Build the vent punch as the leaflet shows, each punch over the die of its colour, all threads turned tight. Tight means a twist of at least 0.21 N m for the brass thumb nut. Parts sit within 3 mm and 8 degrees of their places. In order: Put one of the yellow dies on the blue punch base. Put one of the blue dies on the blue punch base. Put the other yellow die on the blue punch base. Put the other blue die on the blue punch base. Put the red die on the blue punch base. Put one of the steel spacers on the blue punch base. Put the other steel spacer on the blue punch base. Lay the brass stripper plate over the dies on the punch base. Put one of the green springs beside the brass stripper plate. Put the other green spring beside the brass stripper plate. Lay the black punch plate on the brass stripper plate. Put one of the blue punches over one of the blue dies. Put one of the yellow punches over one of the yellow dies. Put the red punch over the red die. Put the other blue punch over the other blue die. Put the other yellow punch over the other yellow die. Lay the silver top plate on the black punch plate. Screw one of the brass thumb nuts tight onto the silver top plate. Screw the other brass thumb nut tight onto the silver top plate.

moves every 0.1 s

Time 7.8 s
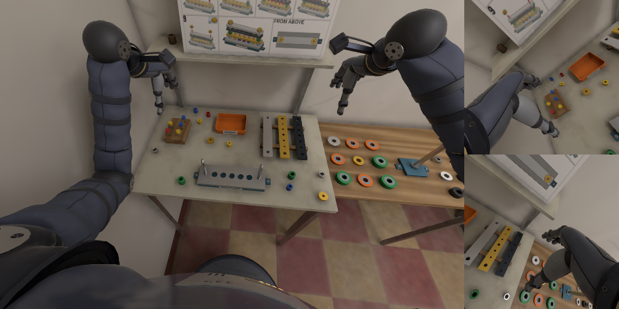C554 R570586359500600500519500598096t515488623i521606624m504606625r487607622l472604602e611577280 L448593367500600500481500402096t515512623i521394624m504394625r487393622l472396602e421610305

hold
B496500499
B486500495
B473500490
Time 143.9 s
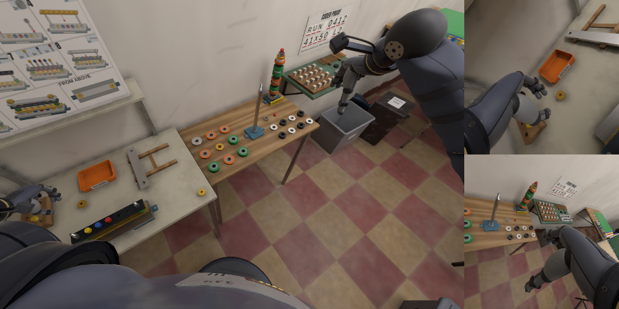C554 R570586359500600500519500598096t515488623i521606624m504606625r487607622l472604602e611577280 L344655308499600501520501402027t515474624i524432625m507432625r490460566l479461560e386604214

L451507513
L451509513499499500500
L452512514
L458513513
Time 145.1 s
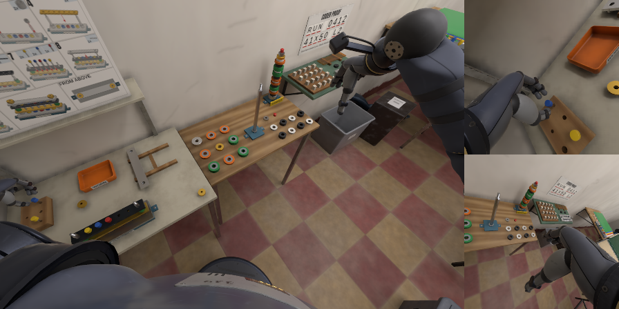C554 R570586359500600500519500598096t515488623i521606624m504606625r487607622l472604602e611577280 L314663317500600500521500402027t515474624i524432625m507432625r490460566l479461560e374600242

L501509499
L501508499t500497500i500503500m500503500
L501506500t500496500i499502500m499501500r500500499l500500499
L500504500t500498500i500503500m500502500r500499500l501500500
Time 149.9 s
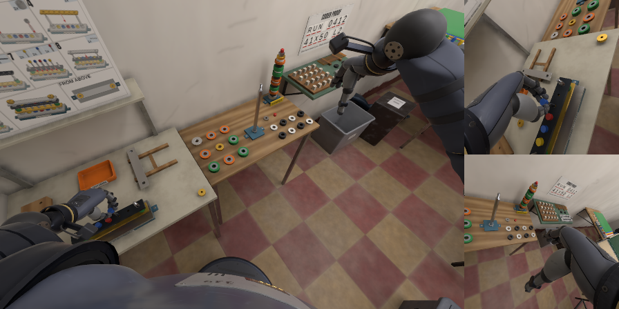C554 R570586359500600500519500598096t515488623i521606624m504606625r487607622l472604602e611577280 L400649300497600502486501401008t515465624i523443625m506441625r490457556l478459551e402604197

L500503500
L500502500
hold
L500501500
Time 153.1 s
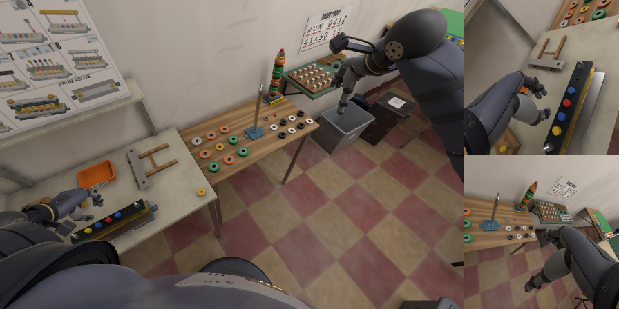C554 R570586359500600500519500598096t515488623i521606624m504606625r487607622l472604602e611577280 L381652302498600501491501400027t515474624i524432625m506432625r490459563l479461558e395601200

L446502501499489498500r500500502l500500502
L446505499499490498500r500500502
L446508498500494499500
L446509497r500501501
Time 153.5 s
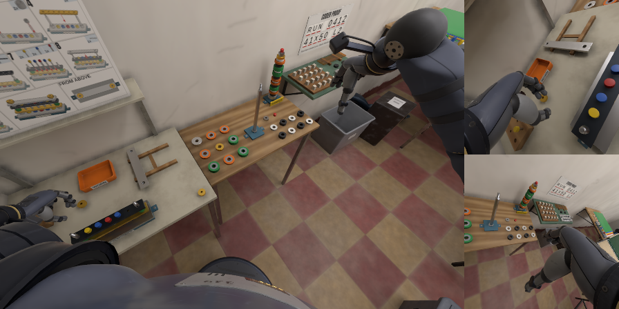C554 R570586359500600500519500598096t515488623i521606624m504606625r487607622l472604602e611577280 L358655302501600500503500400027t515474624i524432625m506432625r490459565l478461560e389600205

L446510497
L447511497
L447511496
L449511496
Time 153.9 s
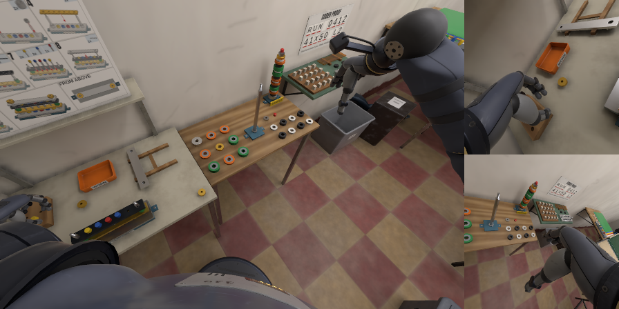C554 R570586359500600500519500598096t515488623i521606624m504606625r487607622l472604602e611577280 L335660301501600500502500400027t515474624i524432625m506432625r490460566l478461560e382599214

L458510497
L469508498
L483504498
L495501499
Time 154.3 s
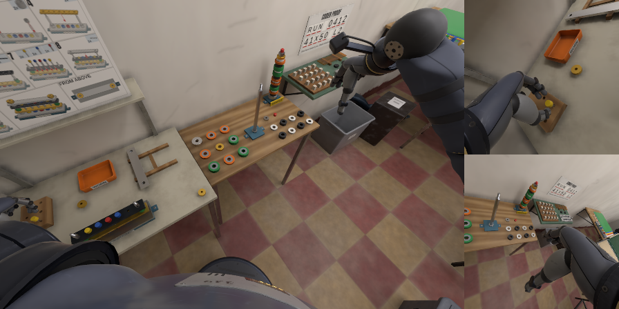C554 R570586359500600500519500598096t515488623i521606624m504606625r487607622l472604602e611577280 L324662300501600500503500400027t515474624i524432625m506432625r490460566l478461560e378599223

hold
hold
L501504499
L502507500
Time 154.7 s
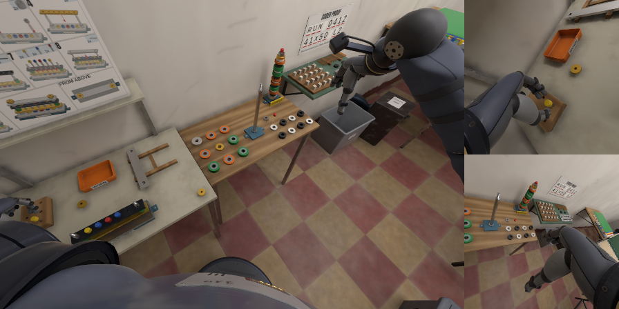C554 R570586359500600500519500598096t515488623i521606624m504606625r487607622l472604602e611577280 L324663300500600500503500400027t515474624i524432625m506432625r490460566l478461560e378599223

L502509500
L501508500t500497500i500503500m500503500
L500506500t500496499m500502499l501500499
L500504500t500498500m500503500l501500500
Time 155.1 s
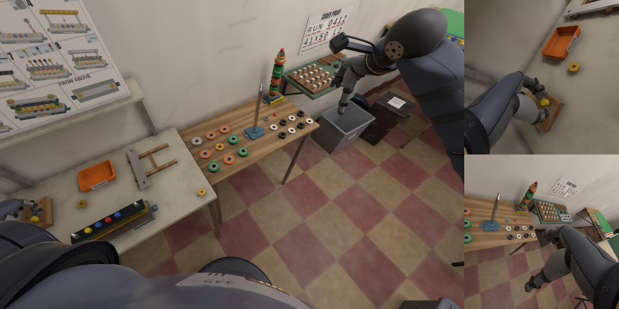C554 R570586359500600500519500598096t515488623i521606624m504606625r487607622l472604602e611577280 L324667300500600500503500400022t515471624i524434625m506434625r490460566l479461560e378601224

L500502500t500497500i500502500m500502500l500500499
Lt500500501i500501500m500501501l500500501
Ll500500501
Lt500496500i500505500m500505500l501500500
Lt500494500m500506500l500500499
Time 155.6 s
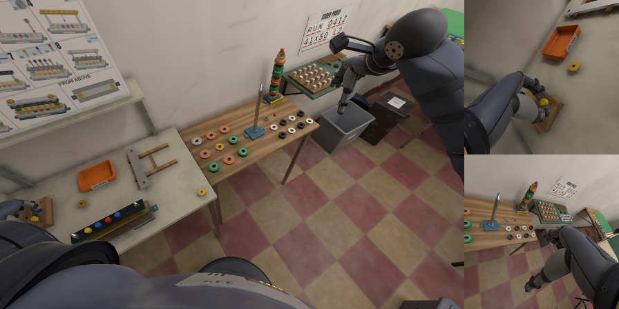C554 R570586359500600500519500598096t515488623i521606624m504606625r487607622l472604602e611577280 L324667300500600500503500400018t515470625i524437626m506437626r490460566l479461560e379601224

Lt500494500i500506500m500506500
Lt500495500i500506500m500506500
Lt500500499i500506500m500501500
Lt500495498i499502499m500503498
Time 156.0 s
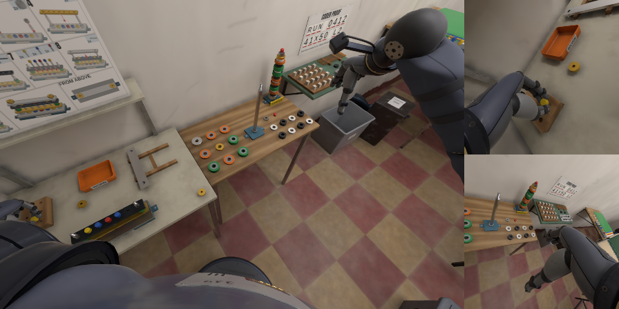C554 R570586359500600500519500598096t515488623i521606624m504606625r487607622l472604602e611577280 L324667300500600500503500400010t515467625i524443626m506442627r490460566l479461559e379601224

Lt501490497i499502498m500504497r500499498l500500499
Li499501499m500504498r500500497l501500497
L500496500t501492498r500500497
L500488500i499503499r500500497l501499497
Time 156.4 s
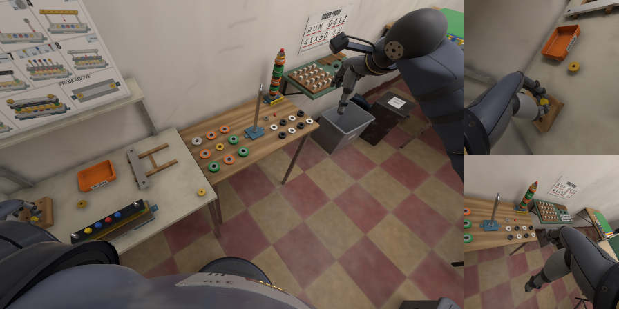C554 R570586359500600500519500598096t515488623i521606624m504606625r487607622l472604602e611577280 L324666300500600500503500400009t515465624i524442626m507441626r490460563l479461557e379601224

L500481500t500493498r500500497
L501479500
L509482502r500499498l500499498
L522488505
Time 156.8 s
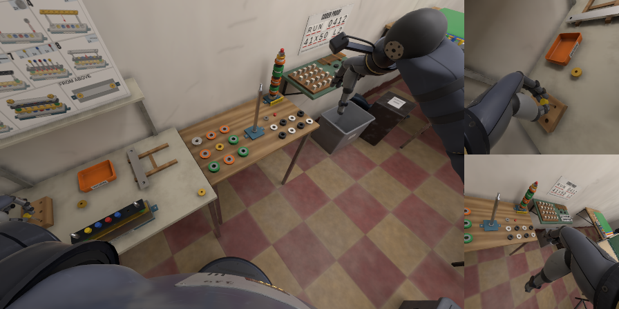C554 R570586359500600500519500598096t515488623i521606624m504606625r487607622l472604602e611577280 L326658300500600500503500400009t515465624i524442626m507441626r491460560l479460554e378598221

L535491508
L545491509r499499499l500500499
L550491509
L551492508t500492498i499504499m499505498r499499498
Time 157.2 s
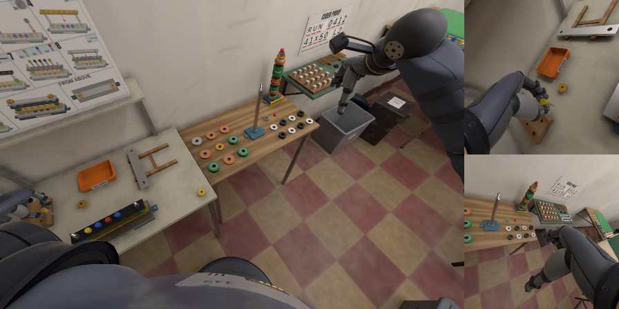C554 R570586359500600500519500598096t515488623i521606624m504606625r487607622l472604602e611577280 L344655304500600500503500400009t515465624i524442626m507441626r490458559l479459553e382598212

L550492506t500491498r500499498l500499499
L551491505
L551491504t500491497l500499499
L551492504i499505498r500499499l500500499
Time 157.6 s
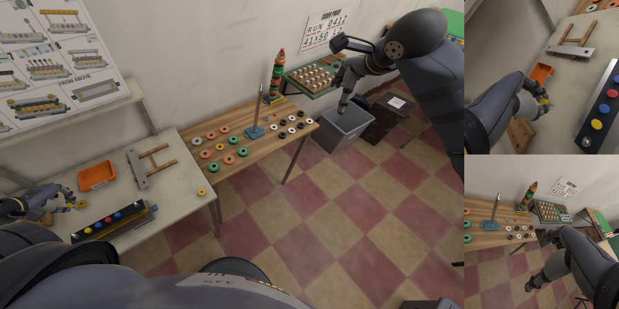C554 R570586359500600500519500598096t515488623i521606624m504606625r487607622l472604602e611577280 L366651306500600500503500400008t515465625i524442626m506441626r490458557l478458552e388600206

L551493503
L551493504
L551493505
L550494505
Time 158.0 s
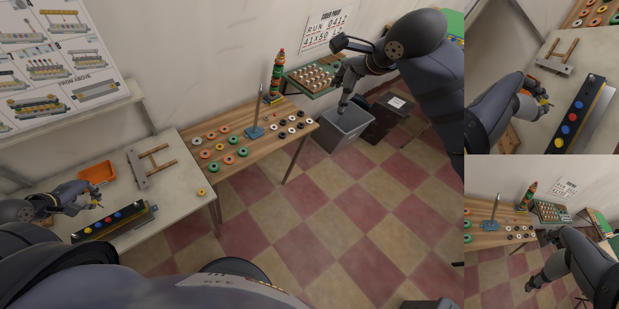C554 R570586359500600500519500598096t515488623i521606624m504606625r487607622l472604602e611577281 L388648308500600500503500400008t515465624i523443625m506441626r490457556l478458551e394604204

L544496505
L534498505
L522500503
L509500502t500492498i500503499
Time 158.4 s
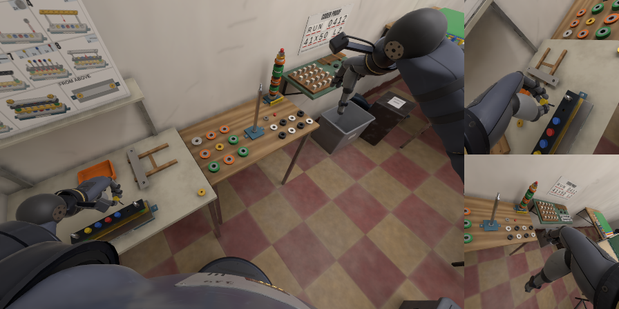C554 R570586359500600500519500598096t515488623i521606624m504606625r487607622l472604602e610577280 L403647309500600500503500400008t515465624i523443625m506441626r490457556l478458551e398610206

L502500500t500494498m500504498r500501500l501500501
Lr500501501
Lt500493498l501501501
L502500497r500500501
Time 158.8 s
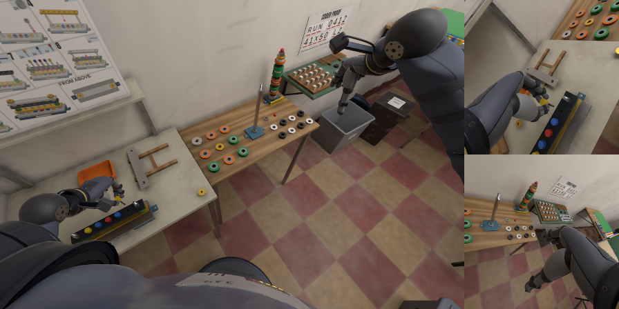C554 R570586359500600500519500598096t515488623i521606624m504606625r487607622l472604602e611577280 L404647310500600500503500400008t515465624i524443625m506441625r490458557l479459552e398610207

L506501491
L508502488
L507503489
L505502493
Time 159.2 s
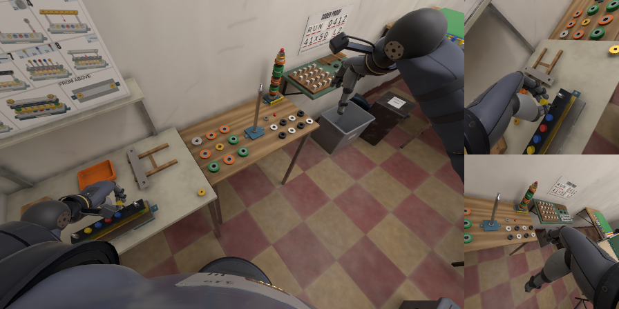C554 R570586359500600500519500598096t515488623i521606624m504606625r487607622l472604602e611577281 L406647306500600500503500400008t515465624i524443625m506441625r490458558l479459552e401609202

L502503496
L501503499
L500503500
L500503500
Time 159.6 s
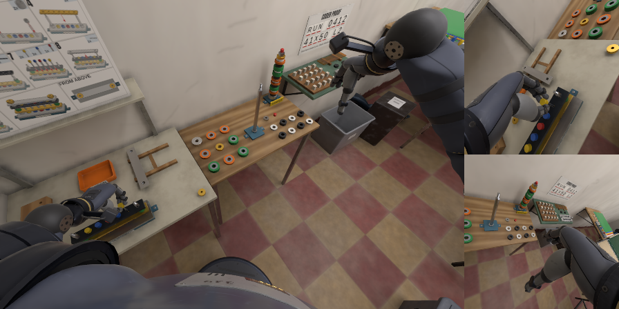C554 R570586359500600500519500598096t515488623i521606624m504606625r487607622l472604602e611577280 L407649304500600500503500400008t515465624i524443625m506441625r490458558l479459552e403609201

L500503500
L500502500
hold
hold
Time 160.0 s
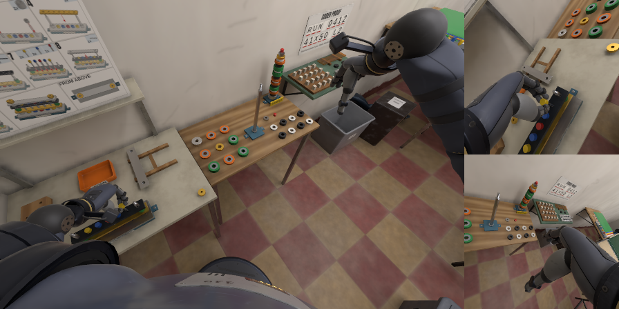C554 R570586359500600500519500598096t515488623i521606624m504606625r487607622l472604602e611577280 L407650305500600500503500400008t515465624i524443625m506441625r490458558l479459552e403609201

L500505500t501492498r500500499
L500511500l500499500
L500514500i499504499
L500515499
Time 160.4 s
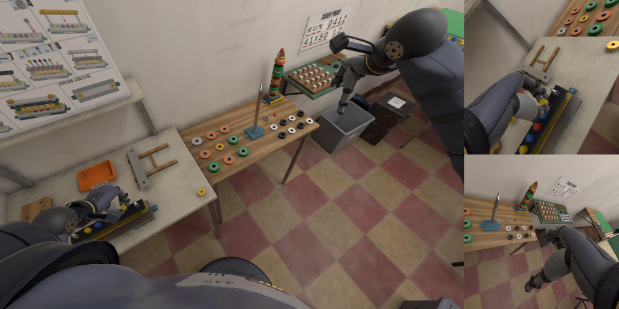C554 R570586359500600500519500598096t515488623i521606624m504606625r487607622l472604602e611577280 L407654305500600500503500400008t515465624i524443625m506441625r490458557l478459552e404609201

L500512500
L500510500
L500507500t500493498i499503499m500504499
L500505499r500500501
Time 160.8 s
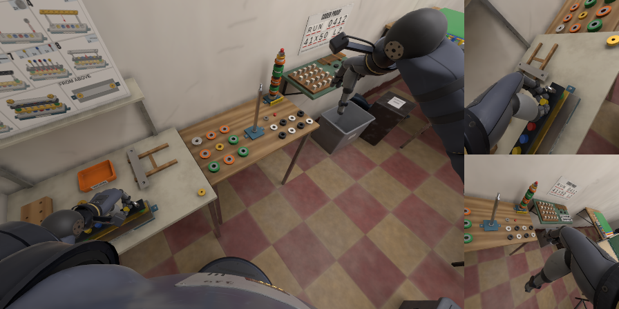C554 R570586359500600500519500598096t515488623i521606624m504606625r487607622l472604602e611577280 L407658305500600500503500400008t515465624i524443625m506441626r490458557l478458552e406610201

L500503500l500501501
L500501500
hold
hold
Lt500497499i500502499m500502499
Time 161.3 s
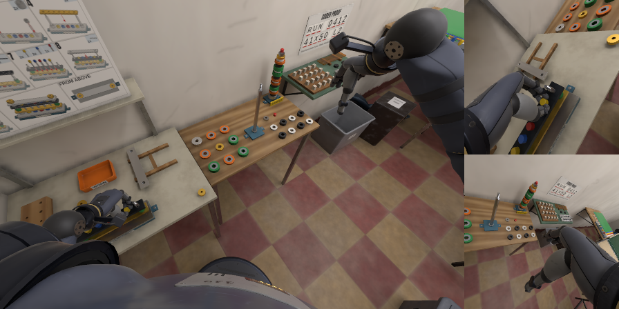C554 R570586359500600500519500598096t515488623i521606624m504606625r487607622l472604602e611577280 L407659305500600500503500400008t515465624i524443625m506441626r490458558l478459553e406610201

Lt500501500i500501500m500501500
Lt500501500i500498500m500498500
Lt500502500i500497500m500497500
Lt500503500i500495500m500495500
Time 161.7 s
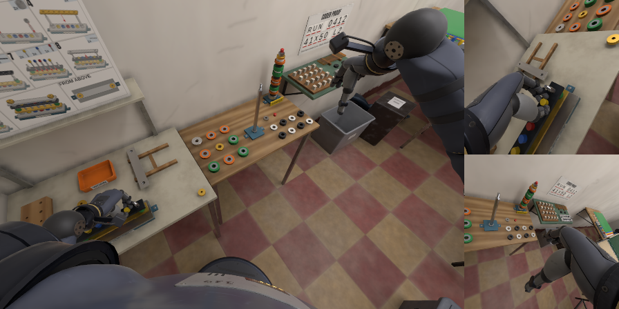C554 R570586359500600500519500598096t515488623i521606624m504606625r487607622l472604602e611577280 L407659305500600500503500400012t515467625i524441625m506440626r490458558l478459553e406610201

Lt500504500i500495500m500495500r500500502l500500501
Lr500501504l500500503
Lt500501500m500499500r500501504l500500503
Lr500501504l500500503
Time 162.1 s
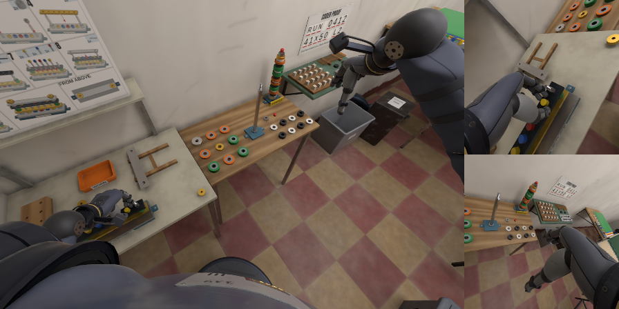C554 R570586359500600500519500598096t515488623i521606624m504606625r487607622l472604602e611577280 L407659305500600500503500400020t515471625i524436625m506435626r490459562l478460556e406610201

Lr500501503
L500496502501501500500r500501503l500500502
L500488505501502500500l501501502
L499484513500506500500t500507500i500492500m500493500
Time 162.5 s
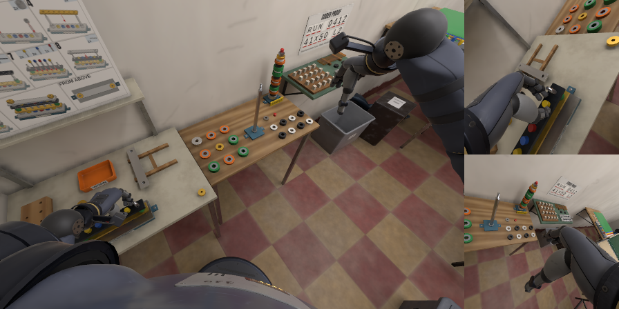C554 R570586359500600500519500598096t515488623i521606624m504606625r487607622l472604602e611577281 L407657306500600501501501400020t515471625i524436625m506435626r490460566l478460558e404610201

L499486525499512500500t500513500i500486500m500487500l501501501
L498490534500517500500
L497492538500518500500
L497495538500518500500
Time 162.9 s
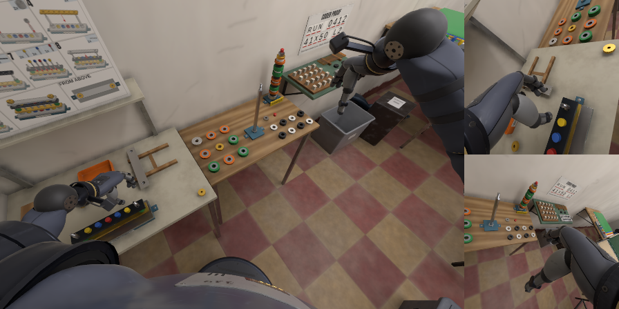C554 R570586359500600500519500598096t515488623i521606624m504606625r487607622l472604602e611577280 L406652318500600500479500402045t514483625i524423625m506423626r490460566l479461559e389608216

L497498537500518500500
L496503536500517500500m500500499
L493507536500517500500
L492512535500517499500e488494542
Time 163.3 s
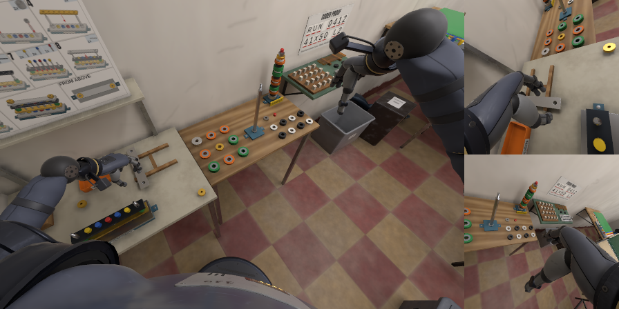C554 R570586359500600500519500598096t515488623i521606624m504606625r487607622l472604602e611577281 L404653335500600500454500411047t515484625i524422625m506423625r490460566l479461559e377604237

L491517533500518499500e494498541
L490521530501518500500
L489523527501517500500
L488525525501517500500
